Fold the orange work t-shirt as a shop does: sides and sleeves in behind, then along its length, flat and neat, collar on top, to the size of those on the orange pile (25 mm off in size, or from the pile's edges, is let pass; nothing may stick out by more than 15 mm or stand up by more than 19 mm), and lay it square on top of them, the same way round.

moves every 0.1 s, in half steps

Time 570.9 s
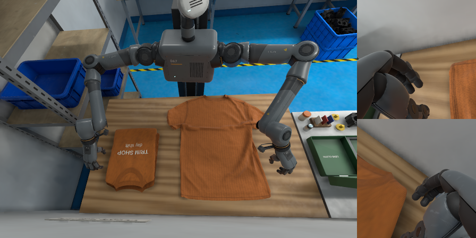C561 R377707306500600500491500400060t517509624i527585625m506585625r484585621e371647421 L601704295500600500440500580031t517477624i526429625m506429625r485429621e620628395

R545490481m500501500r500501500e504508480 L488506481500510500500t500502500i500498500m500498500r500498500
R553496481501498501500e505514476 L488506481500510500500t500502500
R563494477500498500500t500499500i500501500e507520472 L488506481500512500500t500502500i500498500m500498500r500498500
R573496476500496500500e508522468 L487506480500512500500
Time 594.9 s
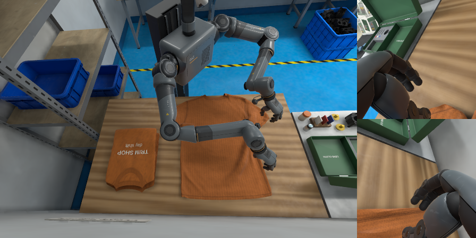C561 R586708304499600500585501447040t517519623i526575625m506575624r485575621e477667328 L610708365499600500419499559040t517481623i526425625m506425625r485425621e614658469

R526504446500492500500 L521512514500506500500
R526508446500494500500 L518514514500506500500r500499500
R528510447499494499500 L518516514500504500500
R528510447499494499500 L518520514500504500500
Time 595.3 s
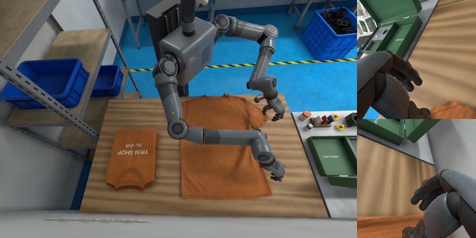C561 R593710291499600501588502453040t517519623i526575625m506575624r485575621e486665329 L615711369500600500422500562040t517482623i526425625m506425625r485424621e615658473

R525514450499494499500 L518522514500504500500
R522516456499494499500 L515522511500504500500t500501500i500499500m500499500
R517518463500496500500 L512524508500504500500
R515520470500496500500 L508524506
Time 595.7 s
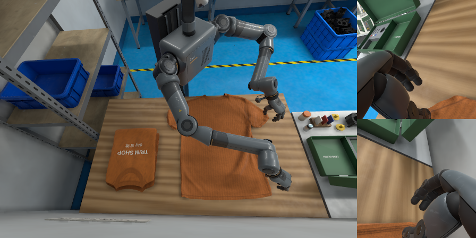C561 R598713281499600501590502457040t517519623i526575625m506575624r485575621e497663332 L619716371500600501424499565041t517482623i526424625m506424625r485424621e614659477

R512522475 L504524504500502500500
R508522482499498499500 L503526503
R505522490 L501526501
R502526496 L500526500e499504496
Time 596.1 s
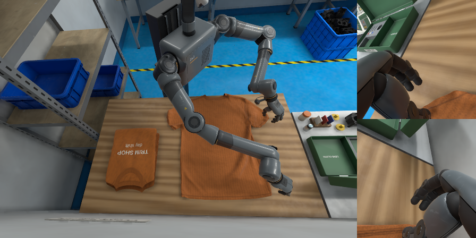C561 R600718277499600501591501458040t517519623i526575625m506575624r485575621e503663336 L620722372500600501424499565042t517482623i526424625m506424625r485424621e614662477

R500532497 L499526499e499506496
R500538500 L499524499
R500540500 L499524501
R501534501 L501518501
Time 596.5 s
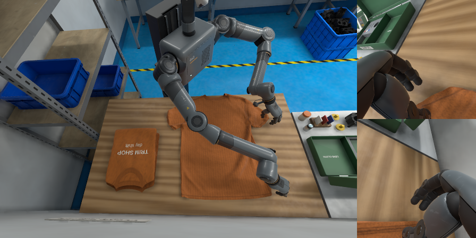C561 R600725277499600501591501458040t517519623i526575625m506575624r485575621e507665338 L619727372500600501424499565042t517482623i526424625m506424625r485424621e613664477

R500520500 L500510500
hold
L500500500
hold
hold
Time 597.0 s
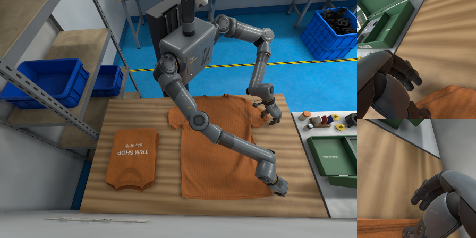C561 R600729277499600500591501458040t517519623i526575625m506575624r485575621e508666339 L620729372500600501424499565042t517482623i526424625m506424625r485424621e613664477

hold
hold
hold
L501498501
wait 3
R499502501500498500500t500499500 L497502500
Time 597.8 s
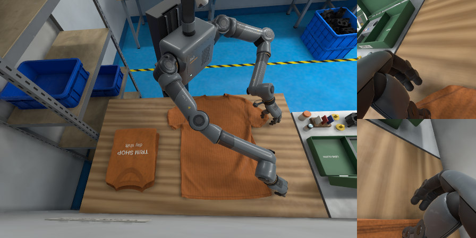C561 R600729277499600500591501458040t517519623i526575625m506575624r485575621e508666339 L620729372500600501424499565042t517482623i526424625m506424625r485424621e613664477

R499506501500496500500 L497508500
R496510501500494500500 L497512500499500501500
R496508501 L499510499
R497508500 L500508500
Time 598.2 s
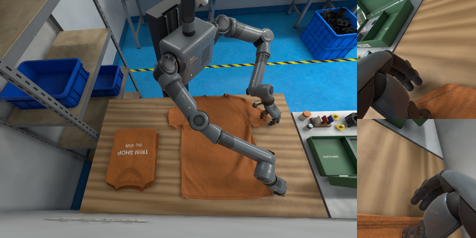C561 R599731277499600500592501461041t517518623i526575625m506575624r485575621e508666340 L619731372499600500424499565042t517482623i526424625m506424625r485424621e613665477

R500506500 L499506501
R501506501 L500504500
L500504500
hold
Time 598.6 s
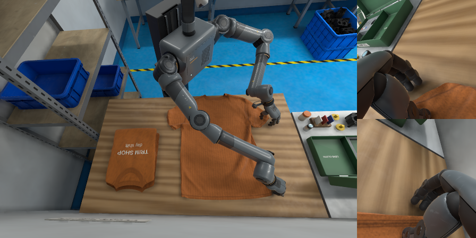C561 R599732277499600500592501461041t517518623i526575625m506575624r485575621e509666340 L619732372499600500424499565042t517482623i526424625m506424625r485424621e612666477

R499500499
hold
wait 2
Li500501500m500501500
R500504500 L500502500
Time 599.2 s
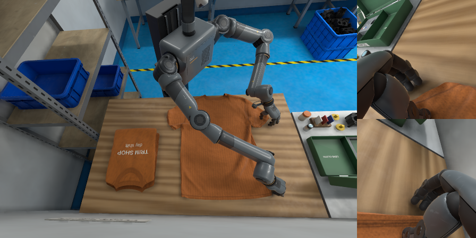C561 R599732277499600500592501461041t517518623i526575625m506575624r485575621e509666341 L619732372499600500424499565042t517482623i526424625m506424625r485424621e612666477

R500506500 L500506500501500499500
R500506500 L500508500
R500508500 L500508500
Ri500501500 L500508500t500499500
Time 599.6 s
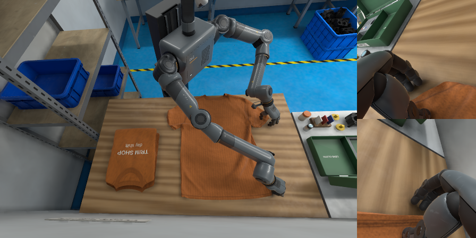C561 R599732277499600500592501461041t517518623i526575625m506575624r485575621e510666341 L619733372500600500424500565041t517483623i526425625m506425625r485424621e612667476

L500510500i500499500
R500508500
hold
hold
R500508500t501502500i500499500r500496500 L499510501501500501500i500501500r500504500
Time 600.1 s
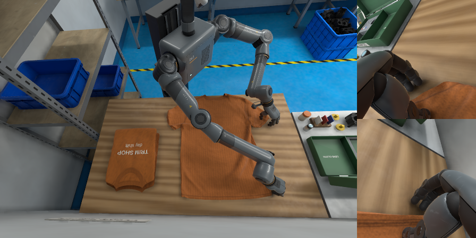C561 R599732277499600500592501461041t516518623i526575625m506575624r485575621e510666341 L619733372500600500424500565041t517482623i526425625m506425625r485424621e612667476

R499508501501498501500t501507500i500496500m500498500r500495500 L499508501t501493500i500504500m500502500r501507500
Rt501514498i499492499m500496499 L497508503t501486498i499508499m500504499
R496510501t502524494i499486497m500493498r500497500 Lt502476495i499514497m500508498
Rt502523493i499486497m500492498r500496500 L498508504t502477494i499515497m500509498r500503500
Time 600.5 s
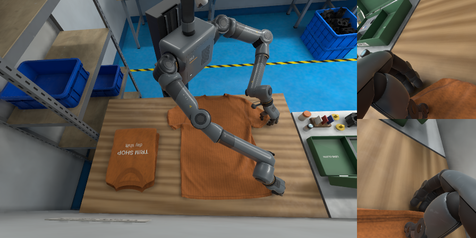C561 R599733277499600501592501462023t517530622i525568624m506571623r485570621e510666341 L619733372499600501424499565022t517470622i525432624m506429624r485431621e612667476

R496508501t502518495i499489498m500492499r500495500 L498508504m500507499r500504500
R496506501t501508498m500494500r500495500 L497506503t500496499m500505500r501506500
R493506501t500501501r500495500 L496506504t499504502i500500501m500503501r501506500
R493508501t499498502i500497500m500497501r500495500 L494506505t499505503r500505500
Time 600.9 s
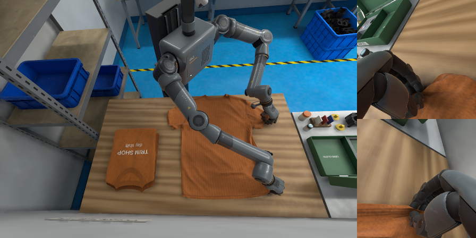C561 R598733278499600501592501462002t519544618i525560622m506563623r486564621e507667340 L618734373500600500424499565002t518458619i525441622m506437623r486437621e612667477

R493508501t499495503i500499501m500499501r500496500 Lt499506503i500499501r500504499
R493508501m500499501r500496500 L496508504t500503502i500501501m500501501r500503499
R491510502t499495502r500496500 L494510505t500504502i500500501r500503500
R491512502t500498501i500498500m500498500 L494510505t500499500i500503500m500503500
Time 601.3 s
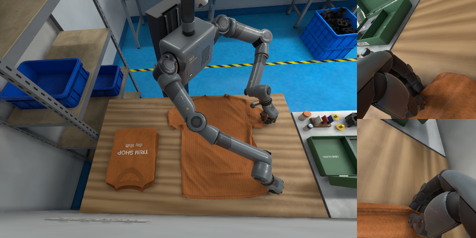C561 R597733278500600500592501462004t518541621i525560624m506562624r486560621e505668339 L618733373500600500424500565006t518461621i525440624m506437624r486441621e612667478

R491512502t500498501i500499500r500498500 L494510505503500503500t500497499i500505498m500503499r500502500
Rt500503499i500496499m500497499 L496510504t501491497i499508497m500505498r500502500
R493512501t501509497i499492498m500496499r500499500 L496510504t501491497i499508498m500504499r500502500
R491512502501500504500t502517493i499488496m500494498r500499500 L496508504t502484493i499510496m500505498
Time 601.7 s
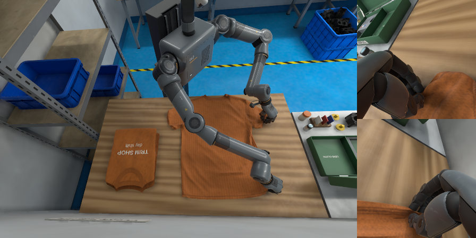C561 R597733278500600500592501462002t517541621i525559623m506560623r486558621e503669338 L617733374499600501424499565000t518458620i524443623m506442623r487443621e612667478

R493510501t503522489i499485494m500492497 L496508504t503477488i499516493m500507497r500501500
R493510501t504528485i499482492m500490496r500498500 L496508504t504474485i498519492m500508497r500501500
R491510502t504529484i498481492m500490496 L494508505t505474485r500501500
R491512502t505529483i498480491m500489495r500498500 Lt506474485i498520491m500508497r500502500
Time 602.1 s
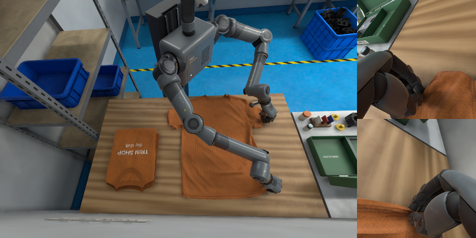C561 R595733279499600501592501462000t518543621i525558624m506559624r487556621e502669337 L616733375499600501424499565000t516455619i524443623m506444622r487445621e612667479

R493512501t505530483i498479491m500488495 L496510504t506473485i498521491m500509497r500502500
R493512501i498478490r500498500 Lr500502500
L496510501t506472484i498522490r500502500
R494512500i498477490m500488495 L494510503503500503500t506471484i498523490m500510496r500502500
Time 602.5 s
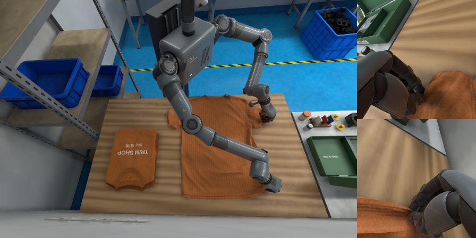C561 R595733279499600501592501462000t518543621i525559624m506559624r487554621e500670337 L616733375499600500424499565000t516455620i524443624m506445623r487446621e612667479

R494510500
Rt505530482m500487495 Lt506471483i498523489r500502500
R494512500t505531482r500499500 L497512503t506470482i498524488m500511495
hold
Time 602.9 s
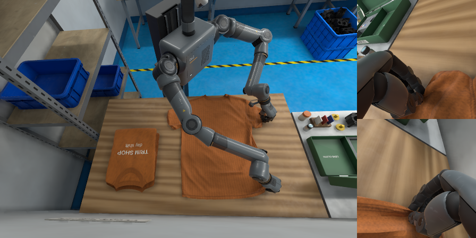C561 R595733279499600501592501462000t518543621i525558624m506558624r487553621e500670337 L616733375499600500424499565000t516455620i524444624m506445624r487449621e612667479

Ri498477489
Ri498476489m500487494r500499500
Rt504531482 Lr500501500
hold
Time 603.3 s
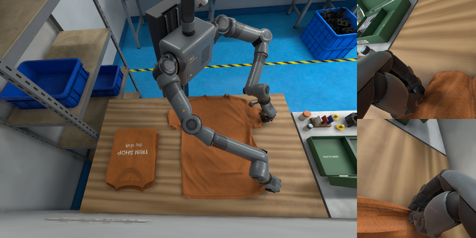C561 R595733279499600501592501462000t518543621i525558624m506558624r487552621e500670337 L616733375499600500424499565000t516455620i524444624m506445624r487449621e612667479

R497510500 L499510501
R497508500 L500504503503498500500
R499504499500500503500 L501498501503496500500
R500502497 L504492502
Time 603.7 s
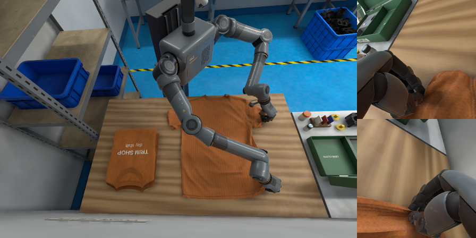C561 R595733279498600501592502462000t518543621i525558624m506558625r487552621e500670337 L616733376498600502423498564000t516455620i524444624m506445624r487450621e612667479

R501498499 L504486499501496501500
R500492500500498503500t504532482 L504482499m500511495
R501490499 L504480499500496500500
R503488500500498500500t505531482i498475489r500499500 L507478502500494500500
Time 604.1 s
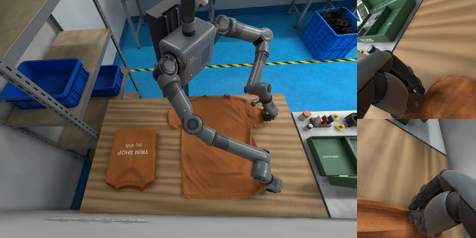C561 R595731278497600501593503463000t518545621i525559625m506556624r487552621e501669337 L617729375498600502421497562000t516455620i524444624m506445624r487450621e612666479

R501488501500496500500m500488494 L508478503501494501500
R500488500t505531481 L508478503503494500500
R500490500501498501500t505532481i498474488r500499500 L506480503503494500500
R500490500501496501500 L504482504501494501500
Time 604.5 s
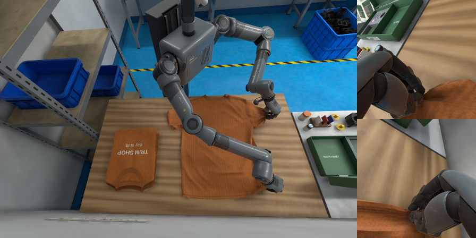C561 R595729279496600501594504465000t518544621i524558625m506556624r487551621e501667336 L618724376497600503418496557000t516455620i524444624m506445624r487450621e613664479

R500490500 L503482503501496501500m500511495
R499492499500498500500m500488494 L503482503501496501500
R496492498500498500500 L503484503501496501500
R497494500500498500500 L503488503501496501500
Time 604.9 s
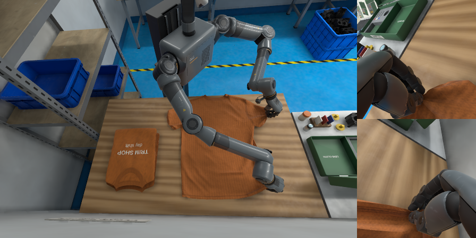C561 R595727279496600501594504467000t518544621i524558625m506555624r487550621e501667336 L619721377496600504417494555000t516455620i524444624m506445624r487450621e614662479

R500496500 L503490503501496501500
hold
R500498500
hold
hold
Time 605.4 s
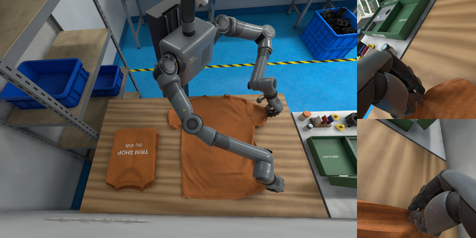C561 R595726279496600501594504467000t518544621i524558625m506555624r487550621e501666336 L619720377495600504416494554000t516455620i524444624m506445624r487450621e614661479

hold
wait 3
R497490500500498500500 L496484498e503488500
R493482501500496500500 L493468498497498500500e504482499
R492480500500496500500 L492464500497496500500
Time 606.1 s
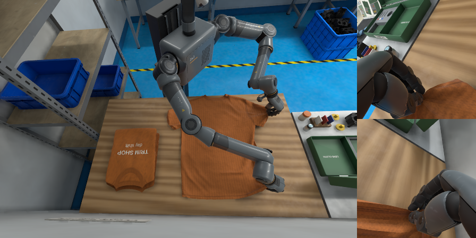C561 R594724279496600501595504469000t518544621i524558625m506555624r487550621e500666335 L618715377495600503415494553000t516455620i524444624m506445624r487450621e614659479

R492484500500496500500 L487466501501496501500
R492482500500496500500 L484466501503496503500
R490484501501496501500 L483464499501494501500
R490484501501496501500 L479462500501494501500
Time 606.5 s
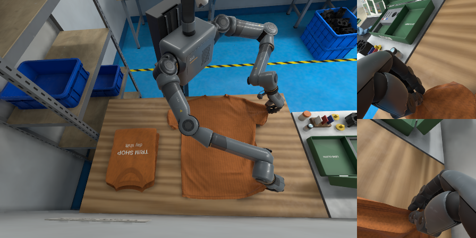C561 R592720279495600501596505472000t518544621i524558625m506555624r487550621e497665333 L615708377493600503413493549000t516455620i524444624m506445624r487450621e615657478

R486482499500496500500 L474460502503494503500
R484482501500496500500 L472460502503494503500
R483484499501496501500 L469460501503494503500
R483484499501496501500 L466462501503492503500
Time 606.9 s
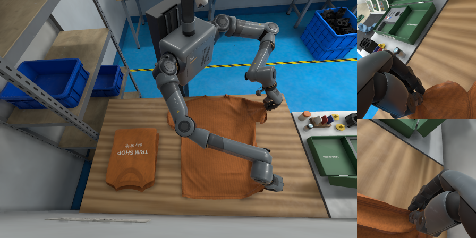C561 R589717278495600501597505474000t518544621i524558625m506555624r487550621e493664331 L609700377491600504412490546000t516455620i524444624m506445624r487450621e615655475

R482484501500494500500 L463462501503492503500e502484479
R480484499500494500500 L460464501503494503500
R479484500501496501500 L457466501503494503500
R479486500501496501500 L455470501501492504500
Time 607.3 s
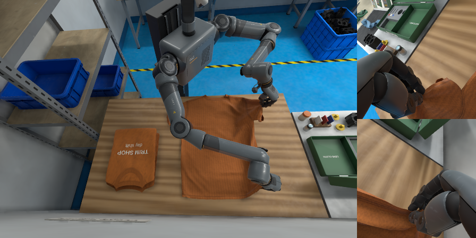C561 R584713278494600501597506478000t518544621i524558625m506555624r487550621e488664330 L599691377488599505409487540000t516455620i524444624m506445624r487450621e615652470

R477490499501496501500 L452472501501492504500
R477490499500494500500 L452476501503494503500e500480473
R476492500500494500500 L450478502503494503500e500462470
R476494500501496501500 L450482502503492503500e500464473
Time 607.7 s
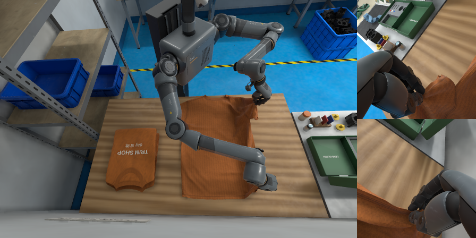C561 R579711278494600501598506482000t518544621i524558625m506555624r487550621e483663328 L588686378485599505407485534000t516455620i524444624m506446624r487450621e615648464

R477494502501496501500 L450486502503494503500e497464470
R479494500500496500500 L453490502501494504500e496464471
R479498500500496500500 L453492502500494503500e495466474
R480498499501496501500 L456494502501494501500e495464474
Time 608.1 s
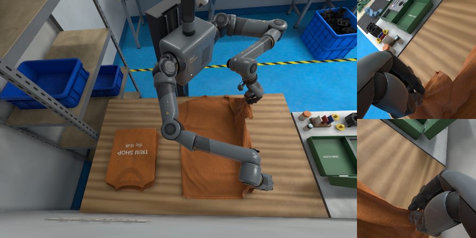C561 R574710278493600501599507485000t518544621i524558625m506555624r487550621e478663327 L577684378483598505406483530000t516455620i524444624m506446624r487450621e614641458

R480500499501496501500 L459498502503494503500e494464476
R480500499 L462500500501496504500e492460480
R483502502500496500500e483498496 L463502501500496503500e490464480
R486502502 L469500501501496501500e492472483
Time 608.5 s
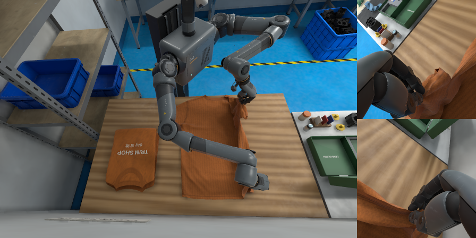C561 R570711278493600501599507488000t518544621i524558625m506555624r487550621e475663327 L569684378481598505406480526000t516455620i524444624m506446624r487450621e612633453

R489498500 L474500502501496501500e492480483
L486502502e495494488
L496500501e500494500
R500502500 Le500502500
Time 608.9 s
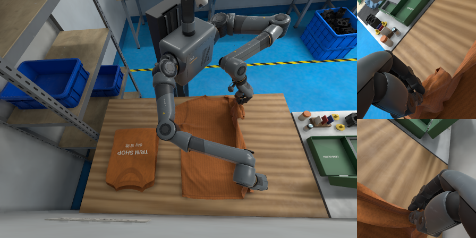C561 R569711278493600501599507488000t518544621i524558625m506555624r487550621e473663327 L566685378480598505405480525000t516455620i524444624m506446624r487450621e611630450

hold
hold
hold
hold
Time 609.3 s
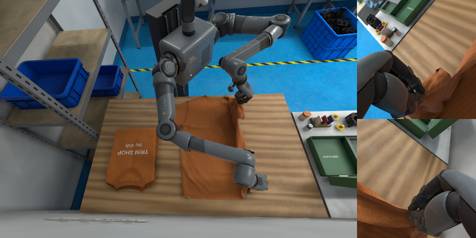C561 R569711278493600501599507488000t518544621i524558625m506555624r487550621e473662327 L566684378480598505405480525000t516455620i524444624m506446624r487450621e611630450

hold
R500500500499498501500
hold
R500498500500500500500
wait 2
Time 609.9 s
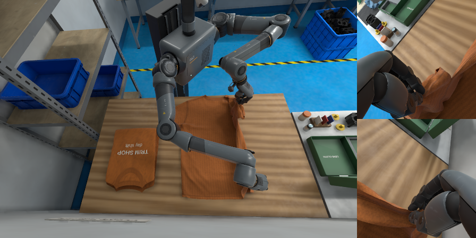C561 R569711278493600501599507489000t518544621i524558625m506555624r487550621e474662327 L566684378480598505405480525000t516455620i524444624m506446624r487450621e611630450

hold
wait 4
R494502503 L489502502500498500500e497492494
R490504501500498500500 L476506503500496503500e492480488
R486504499 L470508503e489480483
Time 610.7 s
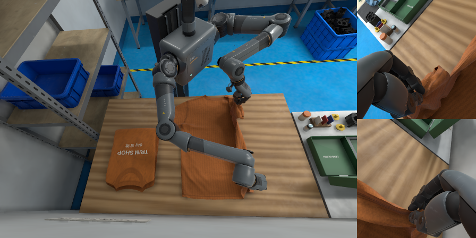C561 R568711278493600500599507489000t518544621i524558625m506555624r487550621e473663327 L564685378479598505405479524000t516455620i524444624m506446624r487450621e611628449

R484504501500498500500 L467510503500496500500e490490477
R483506502 L464512503500494500500e487498471
R483508502501498501500 L463516504e488506473
R482510501501496501500 L462518505501496501500e487510471
